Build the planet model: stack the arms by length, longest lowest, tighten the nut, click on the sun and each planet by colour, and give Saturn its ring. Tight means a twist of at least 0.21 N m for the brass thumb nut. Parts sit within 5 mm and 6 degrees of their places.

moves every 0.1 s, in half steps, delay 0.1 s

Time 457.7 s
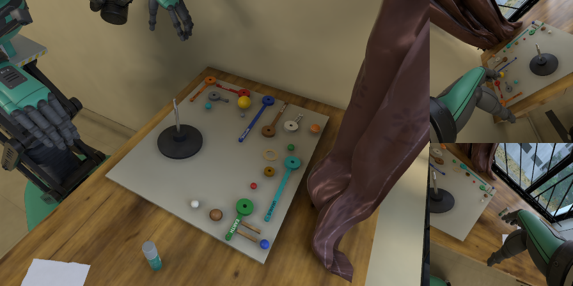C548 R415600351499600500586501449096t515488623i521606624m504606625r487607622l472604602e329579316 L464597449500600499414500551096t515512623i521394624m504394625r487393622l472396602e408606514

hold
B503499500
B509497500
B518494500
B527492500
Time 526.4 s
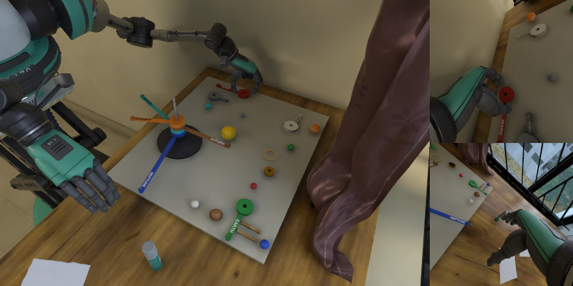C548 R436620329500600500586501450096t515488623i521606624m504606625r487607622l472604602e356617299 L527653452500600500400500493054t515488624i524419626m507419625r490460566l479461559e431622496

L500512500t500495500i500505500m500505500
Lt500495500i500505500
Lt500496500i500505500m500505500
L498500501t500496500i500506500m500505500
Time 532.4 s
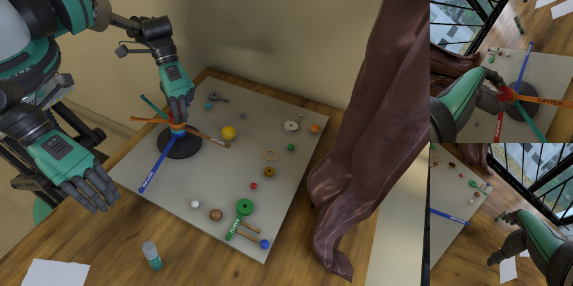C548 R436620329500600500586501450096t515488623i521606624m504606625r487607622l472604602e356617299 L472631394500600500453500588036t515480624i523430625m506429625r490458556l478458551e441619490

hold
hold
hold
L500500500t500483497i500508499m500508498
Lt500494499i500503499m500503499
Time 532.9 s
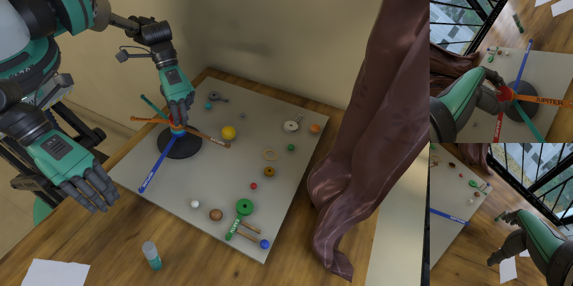C548 R436620329500600500586500450096t515488623i521606624m504606625r487607622l472604602e356617299 L472632394501600500454500589036t515480624i523430625m506429625r490458556l478458551e440619490

L500500500t500501500i500499500m500499500
L500498500t500501500m500499500
L500490500t500501500i499498500m500498500
L500474500i499500500m500499500
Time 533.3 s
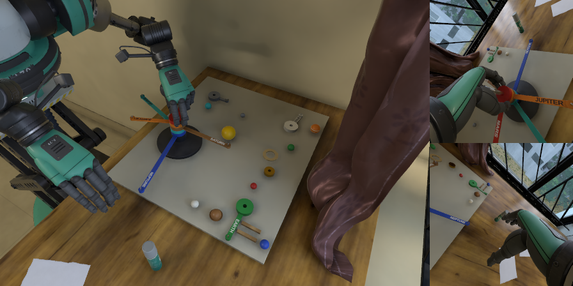C548 R436620329500600500586501450096t515488623i521606624m504606625r487607622l472604602e356617299 L472632394500600500453500589040t515482624i524428625m506427625r490458556l478458551e441619490

L500442500t500503500i500497500m500497500
L503416497500498500500t500506500i500492500m500493500r500502503l500501503
L518414478500490500500t500505500i501492500r500502506
L534434456501480502500i500494500r500502506l501502506
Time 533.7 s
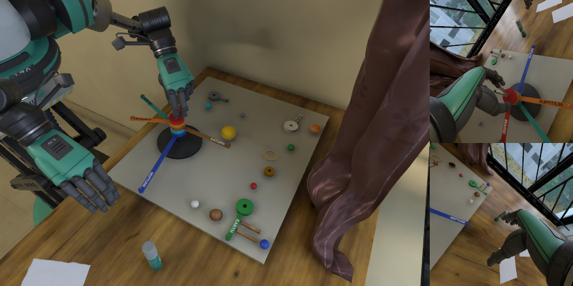C548 R436620329500600500586500450096t515488623i521606624m504606625r487607622l472604602e356617299 L472619394501600500452500588049t514486624i523423625m506422625r490459558l478459553e448615483

L553470433500472500500m500498500r500500503
L563504420500466500500i500499500r500500502l500500503
L568524414499464498500r500500502l500500502
L568532414499462498500
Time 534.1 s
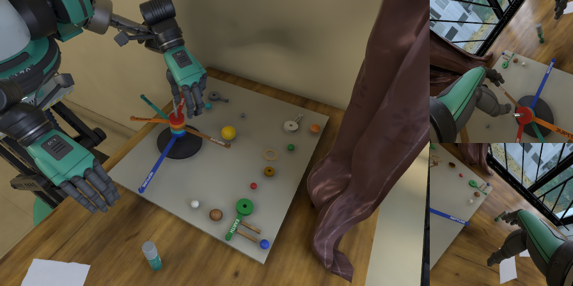C548 R436620329500600500586500450096t515488623i521606624m504606625r487607622l472604602e356617299 L483614379499600500435499576054t514488624i523419625m506419625r490460563l478460558e456614464

L568538414499464498500r500500502
L568542414499464498500r500500502l501500501
L566544417499464496500
L565548419499462496500
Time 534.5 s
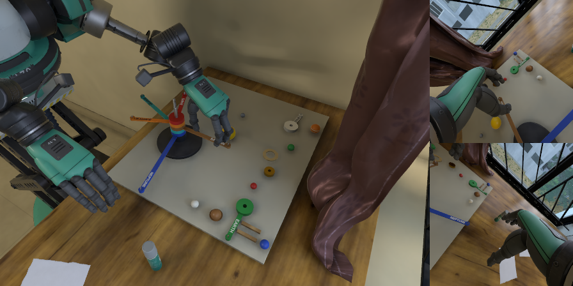C548 R436620329500600500586500450096t515488623i521606624m504606625r487607622l472604602e356617299 L498622361499600501417499556054t514488624i523419625m506419625r490460566l479461559e457613445

L564552422499462496500
L564558422499464498500
L559564427497466499500
L550568438497468497500
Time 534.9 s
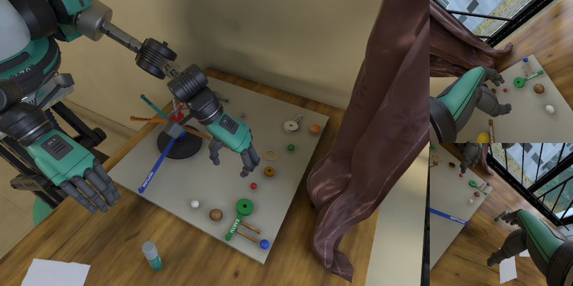C548 R436620329500600500586500450096t515488623i521606624m504606625r487607622l472604602e356617299 L511632344499600501405499532054t514488624i523419625m506419625r490460566l479461560e454608425

L532560461499474496500
L515546481499482496500
L506526494
hold
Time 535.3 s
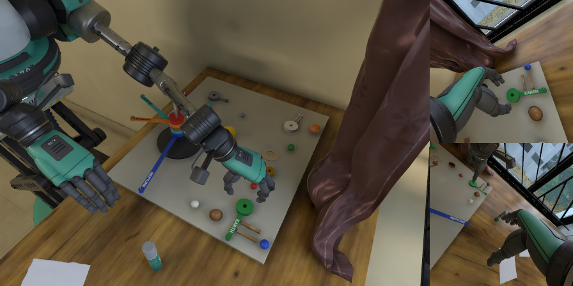C548 R436620328500600500586500450096t515488623i521606624m504606625r487607622l472604602e356617299 L517643337500600500401500516054t514488624i523419625m506419625r490460566l479461560e451605416

L501502502500500500500
hold
hold
hold
hold
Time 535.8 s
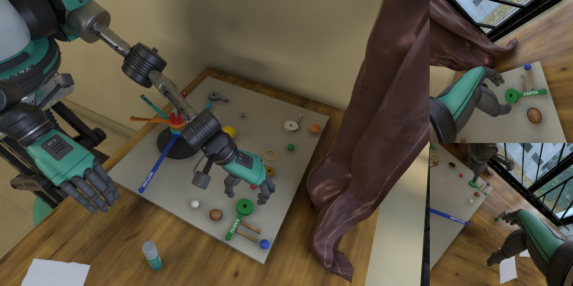C548 R436620329500600500586501450096t515488623i521606624m504606625r487607622l472604602e356617299 L517644337500600500401500516054t514488624i523419625m506419625r490460566l479461560e451605416

L500514500
L501530497
L499542498
L500544500
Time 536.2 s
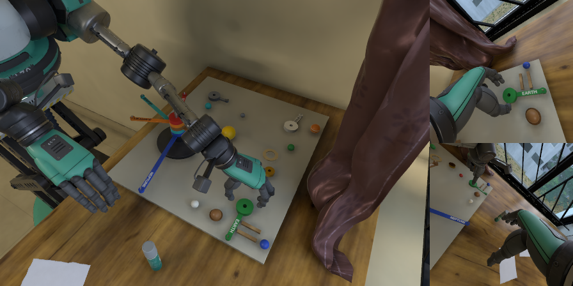C548 R436620329500600500586501450096t515488623i521606624m504606625r487607622l472604602e356617299 L517649336500600500401500516054t514488624i523419625m506419625r490460566l479461560e450607415

L500536500
L500524500t501497500i500503500m500502500
L500512500t501495500i500505500m500504500
Lt500495500i500505500m500504500
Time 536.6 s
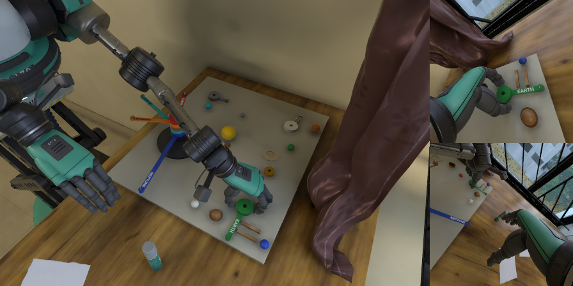C548 R436620329500600500586501450096t515488623i521606624m504606625r487607622l472604602e356617299 L517655336500600500401500516050t515486624i523421625m506421625r490460566l479461560e449608415

L498502501t500495500i500505500m500504500
Li500505500m500504500
Lt500496500i500505500m500504500
Lt500496500i500505500m500504500
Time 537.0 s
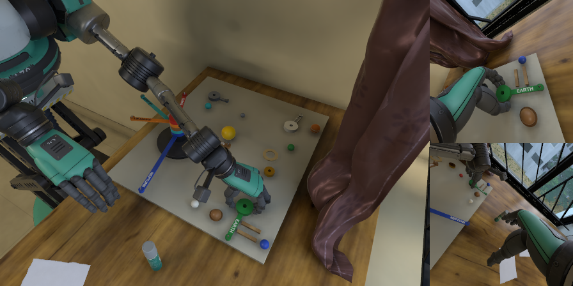C548 R436620329500600500586500450096t515488623i521606624m504606625r487607622l472604602e356617299 L517655336500600500401500516043t515483624i524426625m506425625r490460566l479461560e449608415

Lt500495500i500505500m500504500
Lt500495500i500505500m500504500
Lt501495499i500503499m500501499
Lt501486497i499506498m500504498r500499498l500500498
Lt502478495i499509497m500508497r500500497
Lt502478495i499510498m500509498l501500497
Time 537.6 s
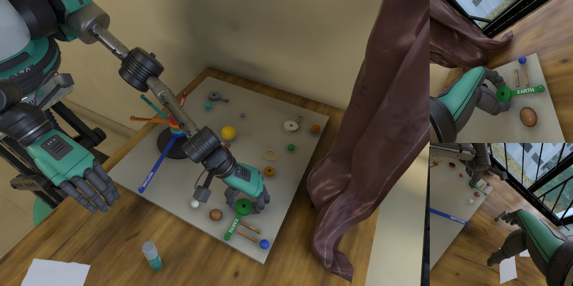C548 R436620329500600500586500450096t515488623i521606624m504606625r487607622l472604602e356617299 L517655336500600500401500516037t515481624i524429625m506428624r490460565l479461559e449608415

L503498501t502478495i499511498m500510498r500500497
L503488501r500500497l501499498
L499470503r500500497l500500498
L490442514500508500500r500500497l500500498e521502533
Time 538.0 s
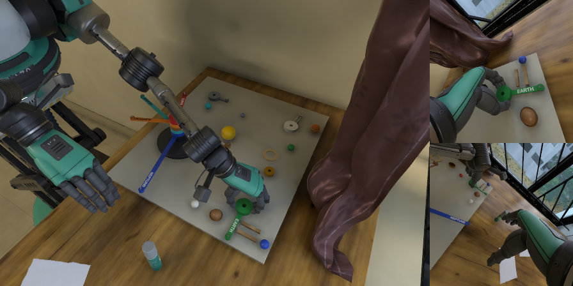C548 R436620328500600500586501450096t515488623i521606624m504606625r487607622l472604602e356617299 L517654336500600500401500516036t515480624i524429625m506429625r490460561l479460556e449608415

L478422530500518500500e528510558
L463422551500524500500r500499497l500499498
L451430565500526500500
L443440574501528502500
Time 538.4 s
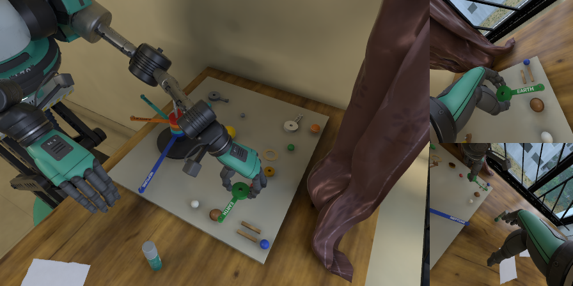C548 R436620329500600500586501450096t515488623i521606624m504606625r487607622l472604602e356618299 L512639344501600500404501528036t515480624i524429625m506429625r490459558l479460553e454612431

L442442577501530502500r500499499l500499498
L443444578501530502500
L441446579501528502500
L441448579503528501500m500510496r500499499e503498583
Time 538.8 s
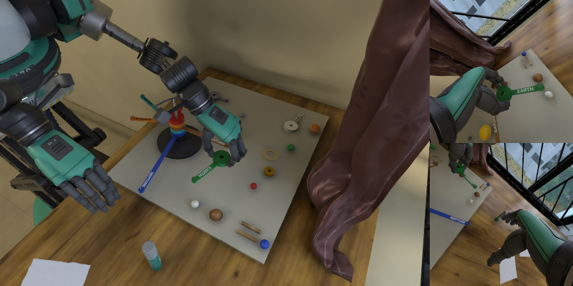C548 R436620329500600500586501450096t515488623i521606624m504606625r487607622l472604602e356618299 L500627360501600499412501548036t515480624i524429625m506429625r490458557l478459551e456616449

L441450581503528501500
L439450582501530504500
L439452582501530504500
L443454578501528502500
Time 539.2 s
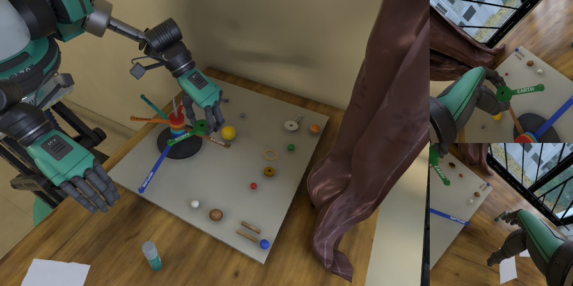C548 R436620329500600500586501450096t515488623i521606624m504606625r487607622l472604602e356617299 L488617377501600499424501565036t515480624i524430625m506429625r490458556l478458551e455615466

L445458573501526502500
L458468555501520502500
L473478535501512502500
L486488517503506501500
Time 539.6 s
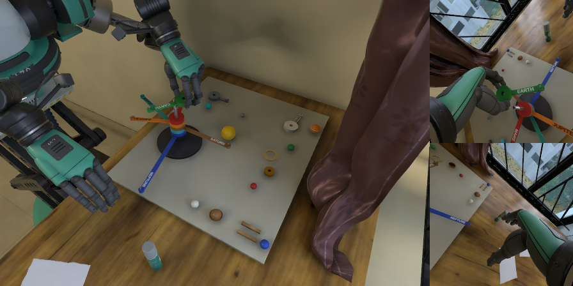C548 R436620329500600500586501450096t515488623i521606624m504606625r487607622l472604602e356617299 L478610390501600499435501576036t515480624i524430625m506429625r490458556l478458551e452613477

hold
hold
hold
hold
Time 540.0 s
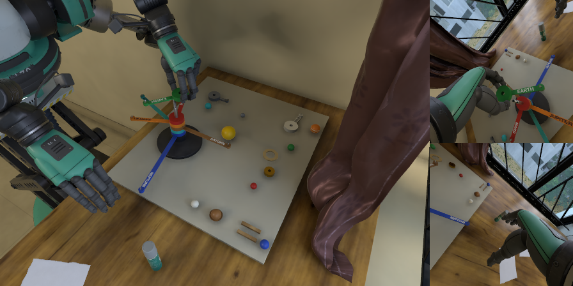C548 R436620329500600500586501450096t515488623i521606624m504606625r487607622l472604602e356617299 L477609392500600500436500577036t515480624i524430625m506429625r490458556l478458551e453613477

hold
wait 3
L486500509
L475504514
L475512514
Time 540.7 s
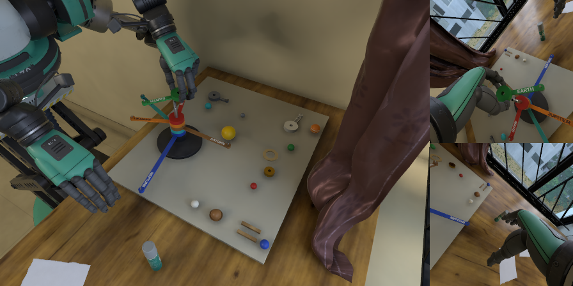C548 R436620329500600500586501450096t515488623i521606624m504606625r487607622l472604602e356617299 L475609393500600500436500577036t515480624i524430625m506429625r490458556l478458551e452613478

L480516510
L489516505
L496514501
L500512500
